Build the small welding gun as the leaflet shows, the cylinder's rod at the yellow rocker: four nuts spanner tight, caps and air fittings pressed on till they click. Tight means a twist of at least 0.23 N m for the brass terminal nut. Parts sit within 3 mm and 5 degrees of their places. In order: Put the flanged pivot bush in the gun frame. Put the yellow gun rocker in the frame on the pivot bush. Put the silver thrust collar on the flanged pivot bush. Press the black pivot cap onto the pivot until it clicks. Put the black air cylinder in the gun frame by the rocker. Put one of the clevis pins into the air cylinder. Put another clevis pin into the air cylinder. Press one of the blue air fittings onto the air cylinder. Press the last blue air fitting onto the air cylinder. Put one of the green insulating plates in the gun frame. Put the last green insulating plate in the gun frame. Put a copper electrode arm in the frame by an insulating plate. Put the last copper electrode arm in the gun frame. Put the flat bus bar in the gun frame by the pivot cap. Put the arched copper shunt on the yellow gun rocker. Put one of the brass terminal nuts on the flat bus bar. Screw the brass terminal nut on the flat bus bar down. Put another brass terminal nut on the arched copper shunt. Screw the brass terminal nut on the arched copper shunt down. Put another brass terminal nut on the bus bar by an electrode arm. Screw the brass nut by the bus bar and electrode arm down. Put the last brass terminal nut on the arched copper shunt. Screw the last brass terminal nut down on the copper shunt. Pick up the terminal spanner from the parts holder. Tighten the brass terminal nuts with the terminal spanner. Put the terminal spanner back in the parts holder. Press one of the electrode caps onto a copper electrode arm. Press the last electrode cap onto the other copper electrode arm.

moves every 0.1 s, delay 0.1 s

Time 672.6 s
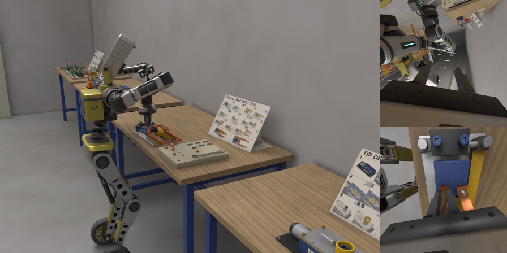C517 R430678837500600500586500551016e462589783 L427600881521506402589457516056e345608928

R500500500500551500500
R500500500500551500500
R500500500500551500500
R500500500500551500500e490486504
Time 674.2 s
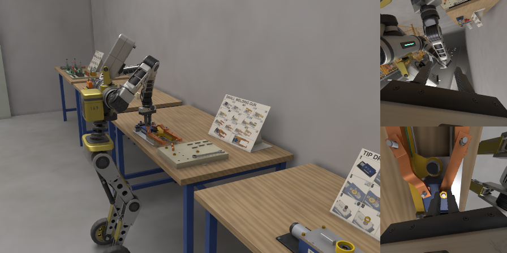C517 R430678837500600500417500444016e440568792 L427600881521506402589457516056e345608928

hold
R500500500500495500510
R500501500500487500509
R500501500500471500500
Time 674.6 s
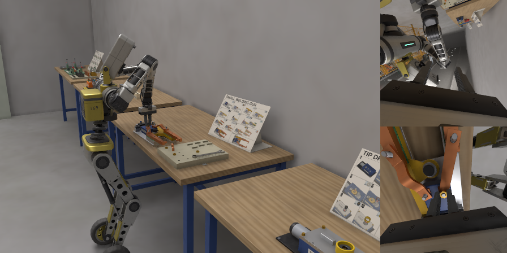C517 R430678837500600500418500442026e441569791 L427600881521506402589457516056e345608928

R500500500500456500500
R500500500500450500500
R500500500500449500500
R500500500500449500500
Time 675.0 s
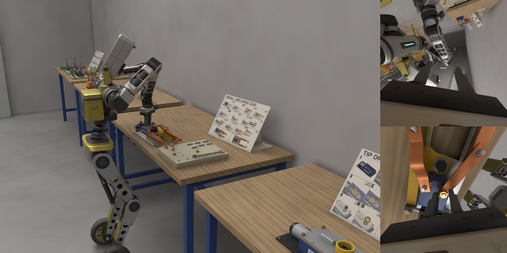C517 R430679837500600500471500404025e449574788 L427600881521506402589457516056e345608928

R500500500500448500500
R500500500500448500500
R500500500500449500500
R500500500500449500500
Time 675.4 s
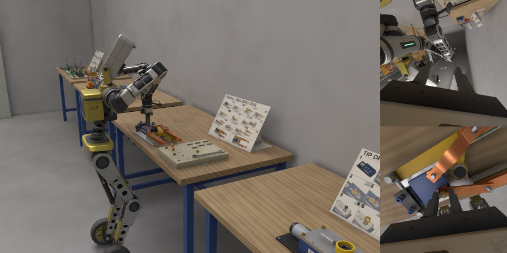C517 R430678837500600500548500412025e456581785 L427600881521506402589457516056e345608928

R500500500500449500500
R500500500500448500500e508510497
R500500500500448500500
R500500500500449500500
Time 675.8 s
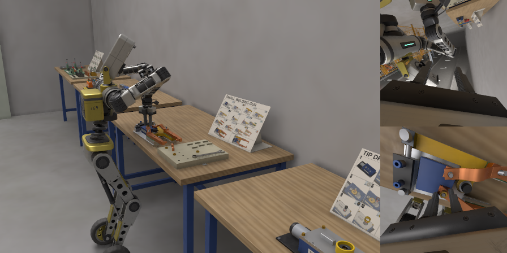C517 R430678837500600500596500472025e460586784 L427600881521506402589457516056e345607928

R500501500500449500500
R500501500500448500500
R500500500500448500500
R500500500500449500500e504507497
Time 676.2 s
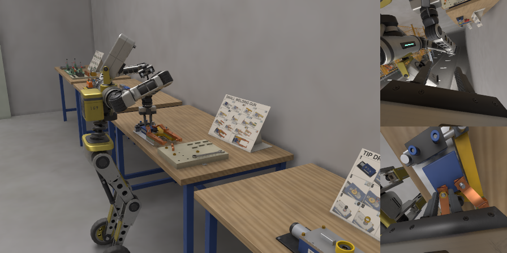C517 R430679837500600500587500549025e464592782 L427600881521506402589457516056e345607928

R500500500500449500500
R500500500500448500500
R500500500500448500500
R500500500500449500500e503506499
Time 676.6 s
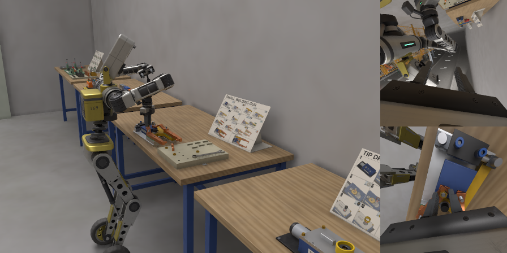C517 R430679837500600500517500599025e465596781 L427600881521506402589457516056e345608928

R500500500499449500500
R499500500499448500500
R500500500500448500500
R500500500500448500500
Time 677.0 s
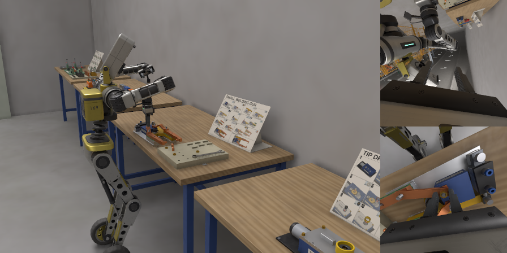C517 R430679837501600500450500587025e467599781 L427600881521506402589457516056e345607928

R500500500500452500475e501504499
R501500500500473500500
R500500500500497500500
R500500500500523500500
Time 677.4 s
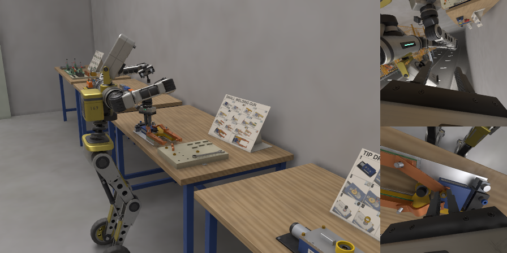C517 R430679837500600500413500549016e467600780 L427600881521506402589457516056e345608928

R500500500500544500500
R500500500500552500500
R500500500500553500500e497491502
R500500500500552500500
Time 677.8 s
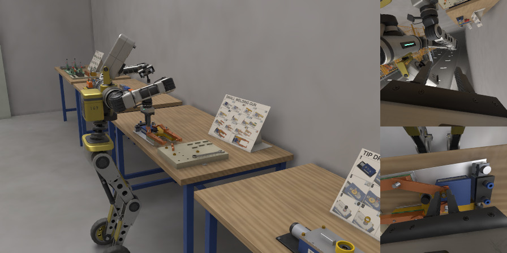C517 R430679837501600500460500592016e466597781 L427600881521506402589457516056e345607928

R500500500500552500500
R500500500500553500500e496492502
R500500500500553500500
R500500500500552500500
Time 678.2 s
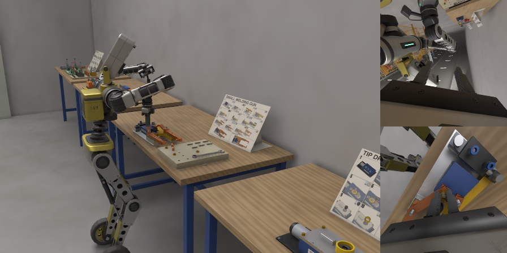C517 R430679837500600499539500592016e465594782 L427600881521506402589457516056e345608928

R500500500501553500500e495489502
R500500500501553500500
R500500500500552500500
R500500500500552500500
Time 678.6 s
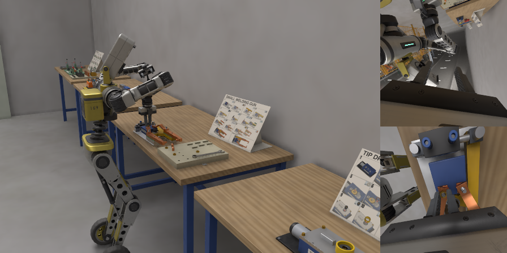C517 R430679837500600500593500536016e463590783 L427600881521506402589457516056e345607928

R500500500500553500500e492487503
R500499500500553500500
R500499500500553500500
R500499500500552500500
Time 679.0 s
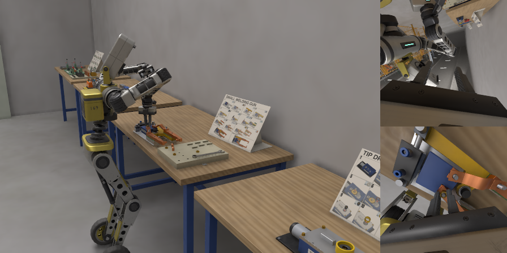C517 R430679837500600500590500457016e459584784 L427600881521506402589457516056e345608928

R501499500500552500500
R501499500500553500500e487485506
R501499500500553500500
R501499500500553500500
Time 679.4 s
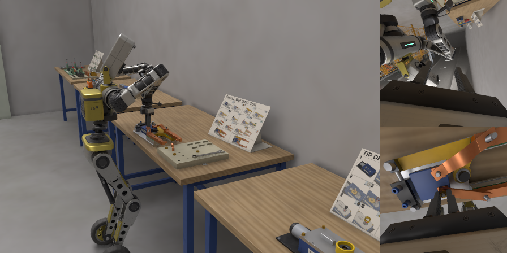C517 R430679837499600500532501405016e454578786 L427600881521506402589457516056e345607928

R501499500499552500500
R501499500499552499500
R501499500500553499500
R501499499500553500500
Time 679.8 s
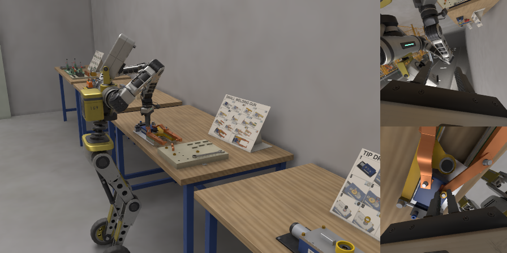C517 R430679837500600500454500411016e446572790 L427600881521506402589457516056e345607928

R501499499499549500500
R501499499499530499500
R501499499500510499500
hold
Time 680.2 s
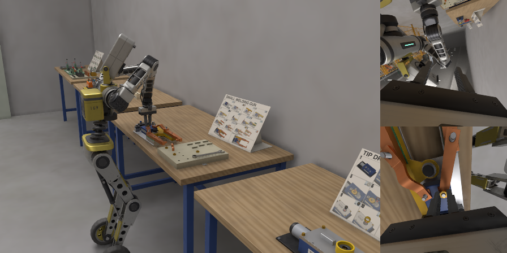C517 R430679837500600500413500451016e441569792 L427600881521506402589457516056e345607928

hold
R501500499499495500510
R501500499500487500509
R500500500500471500500
